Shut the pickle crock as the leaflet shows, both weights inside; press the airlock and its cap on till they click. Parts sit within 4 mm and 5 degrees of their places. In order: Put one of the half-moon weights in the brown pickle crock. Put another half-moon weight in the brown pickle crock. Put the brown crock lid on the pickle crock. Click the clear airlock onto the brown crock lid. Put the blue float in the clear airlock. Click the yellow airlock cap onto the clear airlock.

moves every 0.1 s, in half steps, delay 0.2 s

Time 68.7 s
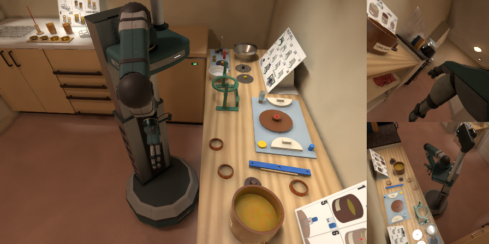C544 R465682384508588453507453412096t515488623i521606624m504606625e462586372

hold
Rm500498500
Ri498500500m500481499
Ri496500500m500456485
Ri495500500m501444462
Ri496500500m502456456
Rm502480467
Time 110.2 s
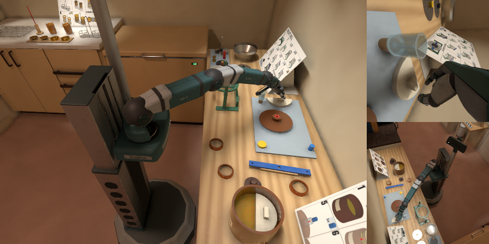C544 R638697505568570477527506596017t515525624i515569626m506543574e524629448

R500516500t500503500i500496499
R499530497501502503500t501507499i501492498m500500498
R499536497t500502499i500497499m501500500
R501528498t501506499i501493499m500500498
R500518500t500501500i500501500m500500501
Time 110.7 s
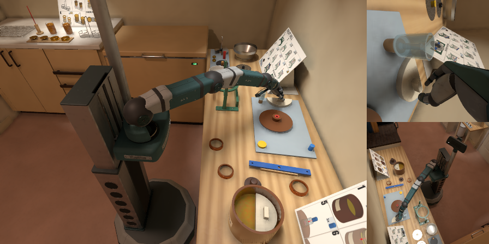C544 R638702505566571476527506596010t515529624i516563624m506543573e524634448

Rt500506499i500495499m500500499
Rt500497501i499504501m500500501
Rt500501500i500499500
Rt501506499i501495499m500500498
Rt501513496i502487496m500500497
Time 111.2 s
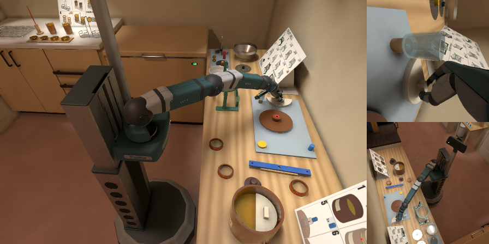C544 R638705505566571476527506596008t515530624i516563625m506543573e524636448

Rm500500497
Rt501512497i501490497m500500497
Rm500500497
Rm500500497
Rt501512496i502490497m500500497
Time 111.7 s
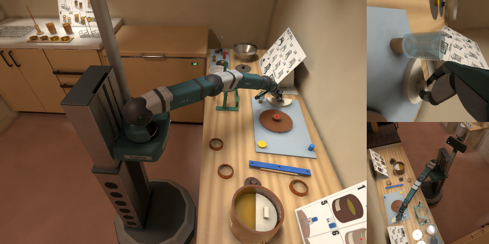C544 R638705505566571476527506596004t516533623i516559624m506543570e524636448

Rm500500497
R500498500
R500488500m500500497
R500472500
R500448500t501512496i501488496m500501498
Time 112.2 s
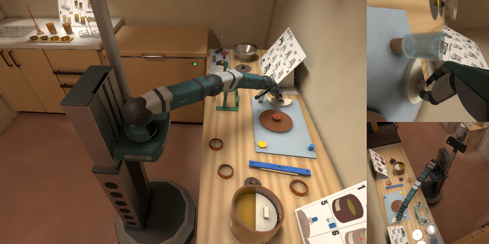C544 R638705505566571476527506596004t516533624i517559624m507544565e524635448

R498428496
R489416481502502501500
R478414460502506504500
R467426433504510505500
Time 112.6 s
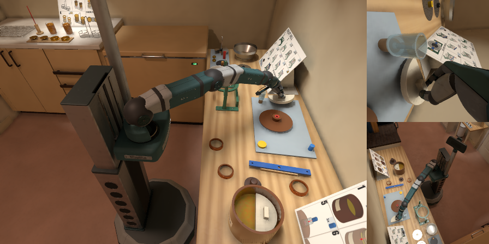C544 R638694505567571476527506596004t516534623i516560625m507544563e524622447

R456442413505514508500
R450456404505516508500
R448462400505516508500
R449470398506518509500
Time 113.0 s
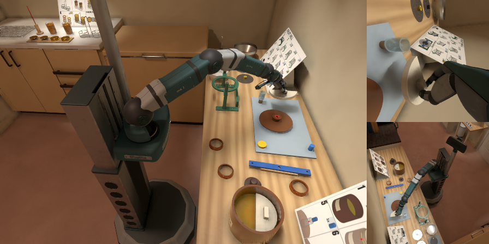C544 R630680490562574474535504594004t517534623i516559625m507544563e518596439

R450472397506520509500
R448476396505520510500t499512497
R449478394505520510500
R449480394506522509500
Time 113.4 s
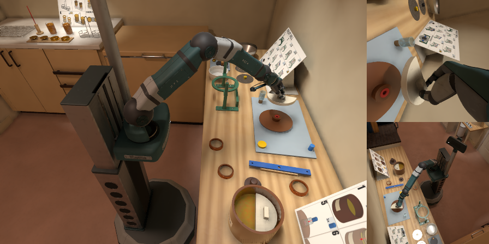C544 R619674469555578470546502589004t517534623i516559625m507544563e510580429

R449480394507522507500
R449482394506522509500
R450482392505524508500
R450484392507524507500
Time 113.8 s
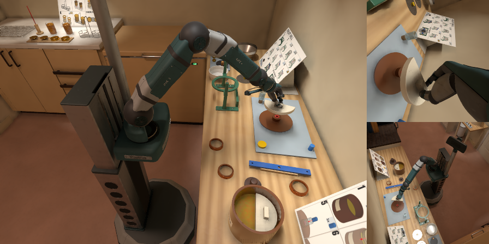C544 R608670448546582466559500581003t515534624i516560625m507545563e501569420

R449484391507526507500
R449486391507528507500
R450486392507528507500
R450488392506528506500
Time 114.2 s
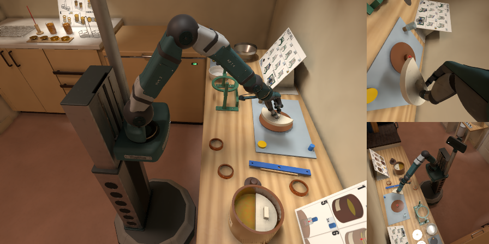C544 R596667426536586463573499569004t515534624i516560625m507545563e492562412

R449488391506530506500
R447490390508532505500
R449490391508532505500
R450490389507532504500
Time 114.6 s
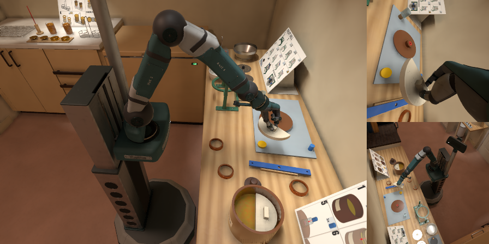C544 R585665405525589462585499552004t515534624i516560625m507545563e483557406

R448490388507534504500
R448490388507534504500
R448490388507536504500
R446492387508536503500
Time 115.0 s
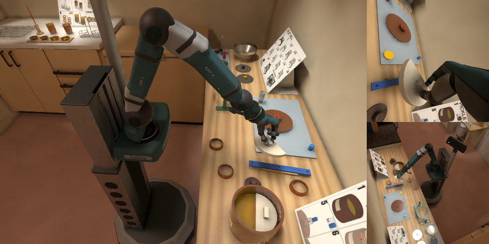C544 R574663384514592462595499531004t515534624i516560625m507545563e475554401

R446492387508538503500
R446494387508538503500
R446494387508538503500
R445494386506538502500
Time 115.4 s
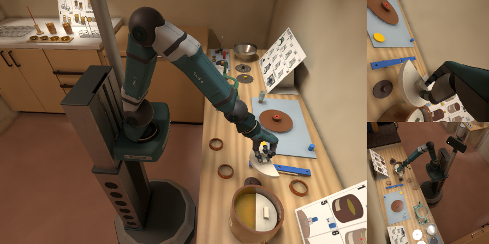C544 R563662362503594466600499505004t515534624i516560625m507545563e471553397

R445496389507536500500
R450498399507534500500
R456502413506528502500t502511496i502487495
R471508438504518500500
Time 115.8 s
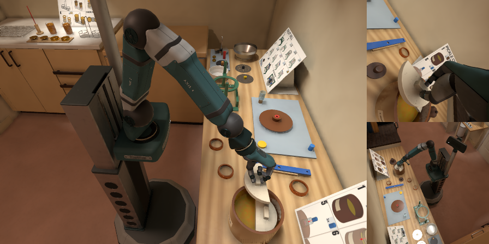C544 R552662341494596472598500479004t515534624i516560625m507545563e469553393

R482516465500510500500t502513496i502486495
R492512483500504500500
hold
hold
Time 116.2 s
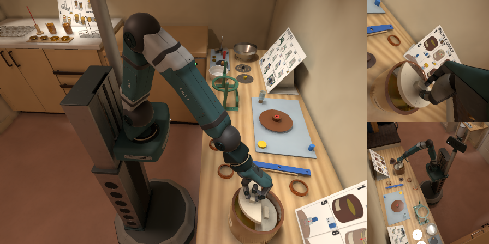C544 R547664331491597476595501468004t515533624i516559625m507545563e471554390

hold
hold
R498514503497498501500
R496530507497496501500
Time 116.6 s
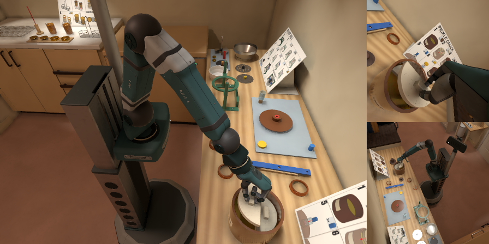C544 R547664330491597476595501468004t515534624i516559625m507544563e471554390

R497538508497496501500
R500540504
R499542502
R499542502
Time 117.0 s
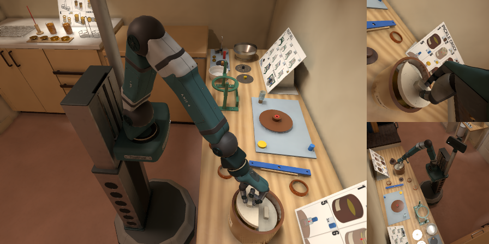C544 R546671331491596474595501470004t515534624i516559625m507544563e475556387

R499540502
R501540503
R500536500
R500528500
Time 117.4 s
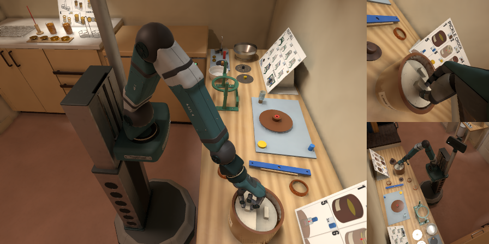C544 R546680331491596474595501470004t515534624i516559625m507544563e480559383

R500516500
hold
hold
hold
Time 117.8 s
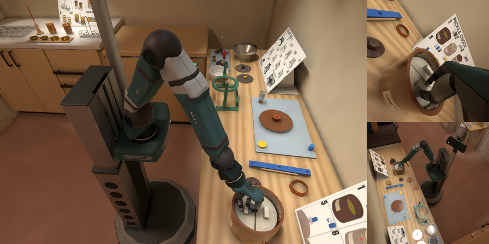C544 R546685331491596474595501470004t515533624i516559625m507544563e483561380

hold
R500502500t501507498i501493498
Rt500499500i500499500
Rt500498500i500502500
Rt500496500i500504500
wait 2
Rt500498500i499502500m500500502
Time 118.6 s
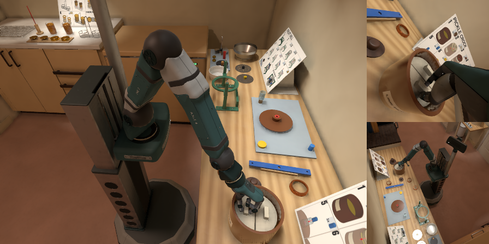C544 R546686331491596474595501470009t515530624i516563625m507544563e483561380

Ri499502500m500499507
Rm500500506
Ri500501500m500500504
Rm500500502
Ri500501500m500500502
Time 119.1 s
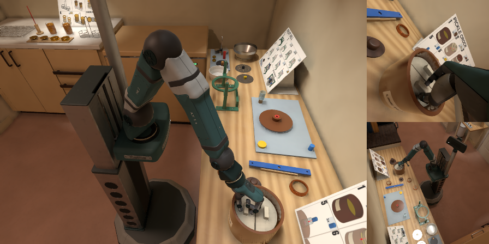C544 R546686331491596474595501470012t515528624i515566625m507544569e483561380

hold
R500488500m500500502
R500466500m499500502
R503448509500498500500t500499500m499500502
R513438525503496499500m500500502
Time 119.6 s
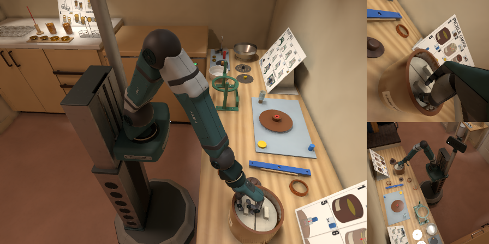C544 R546683331491596474595501470012t515528624i515567625m507544571e481560382

R525452549503490499500t500497500i500501500m500500502
R541476576504486498500m500500502
R550498592506482499500t500497500i500503500
R553506598506482499500
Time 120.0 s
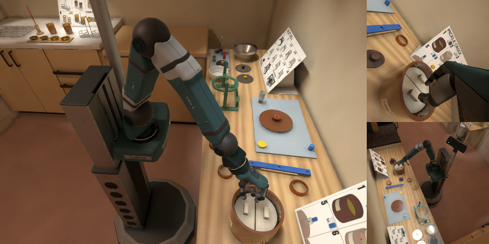C544 R551673340494597475597500476015t515526624i515568625m506543574e476556389

R554510601507482497500t501497500i500503500
R554510601507482497500
R556512602507482497500t500497500i500502500
R556512602507482500500i500502500
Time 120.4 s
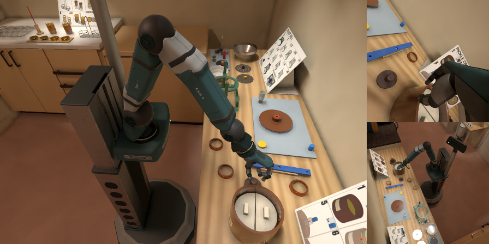C544 R562675360498598478599500489019t515523624i515571625m506543574e480557394

R555514604507482500500t500497500i500503500
R555514604508484498500
R555514604507484497500t500497500i500503500
R555514604506484499500
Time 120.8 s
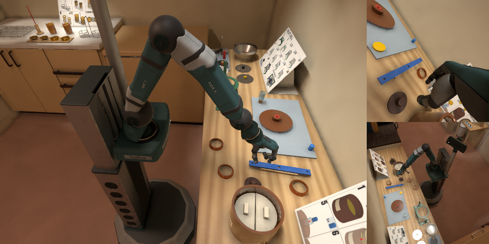C544 R573677380500598482600500501023t515520624i515574625m506543574e487559398

R553516603507484500500t500497500i500502500
R553518603507486500500
R553518603507488500500t500497500i500503500
R553516603507488500500
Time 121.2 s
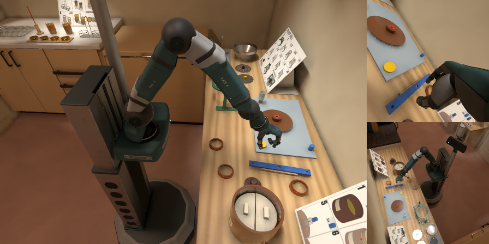C544 R584680401502599486599500513027t515518624i515576625m506543574e495563404

R553516603507488500500t500497500i500503500
R551518602507488500500
R552520600507490500500t500497500i500503500
R552520600507490500500
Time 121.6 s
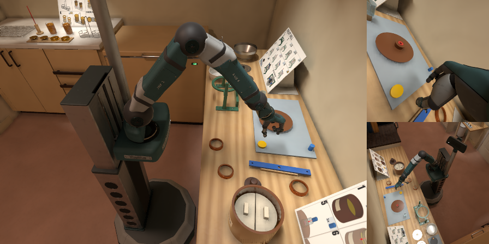C544 R595684421502600491598500521031t515515624i515579625m506543574e504569411

R552520600507492500500t500497500i500503500
R551520599506492502500
R549522598506492502500t501497500i500502500
R550524596506494502500i500502500
